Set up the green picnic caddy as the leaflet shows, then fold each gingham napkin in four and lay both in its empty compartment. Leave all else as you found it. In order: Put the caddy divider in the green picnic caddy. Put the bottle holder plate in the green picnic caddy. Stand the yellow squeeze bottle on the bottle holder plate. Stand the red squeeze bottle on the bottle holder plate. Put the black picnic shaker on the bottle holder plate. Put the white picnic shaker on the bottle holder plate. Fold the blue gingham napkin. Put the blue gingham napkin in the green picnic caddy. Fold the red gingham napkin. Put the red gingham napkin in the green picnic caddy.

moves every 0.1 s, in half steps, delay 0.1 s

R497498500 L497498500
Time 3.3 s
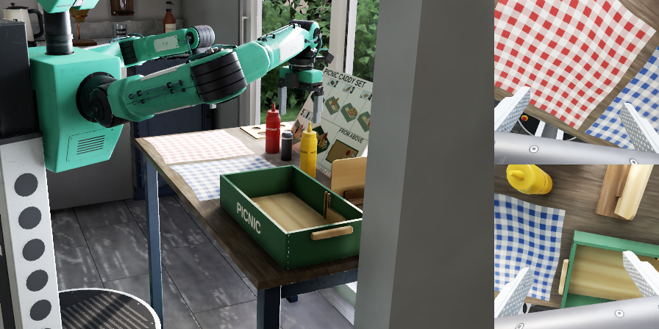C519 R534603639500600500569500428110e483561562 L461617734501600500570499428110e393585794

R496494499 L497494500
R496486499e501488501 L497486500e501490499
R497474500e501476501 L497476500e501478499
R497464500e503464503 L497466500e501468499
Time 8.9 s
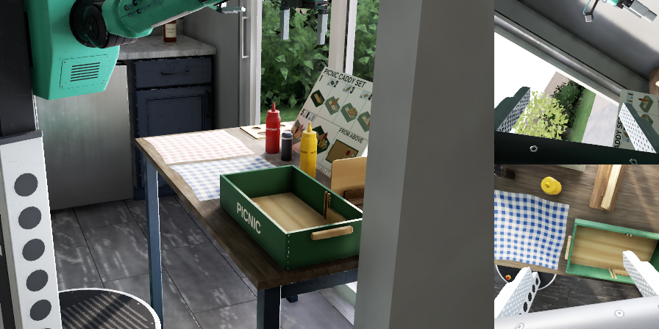C519 R534553639500600500569500428110e483510562 L501531738591501459474577442110e372535808

L507606630411434581500
L483624618412432579500e476498511
L460630605419430575500e478494509
L438630593426430573500e478498509
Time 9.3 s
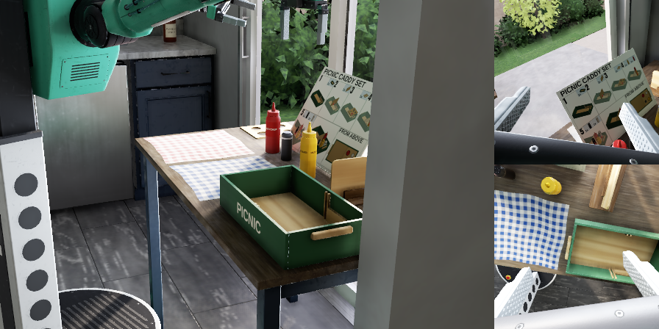C519 R534553639500600500569500428110e483510562 L499553760593535490482519403110e366536810

L418626579432430570500e479498508
L403616566439428566500e479496508
L393604553447428563500e479498508
L388588544454432558500e485498505
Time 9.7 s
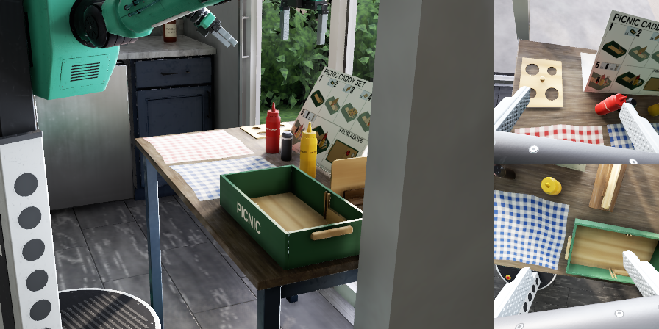C519 R534552639500600500569500428110e483510562 L481578775566574506535477409110e361536813

L388574532461436557500e485498505
L392558522468440552500e489500503
L399544515475446548500e489498503
L406532510480454542500
